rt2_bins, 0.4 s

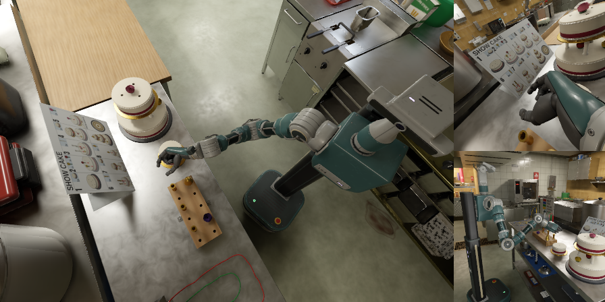R 483 -504 986, 83 0 -56, 0 -100 -1, 23, tips 15 20 124, 15 74 126, 6 44 74, -10 41 66, -21 39 59. Base. Camera 567 -173 1822, -35 -21 -91, -65 75 8

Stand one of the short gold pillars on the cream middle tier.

0 139 169 109 127 125 142 193 128 128 128 128 128 128 128 128 128 128 128 128 128 128 128 128 128 128
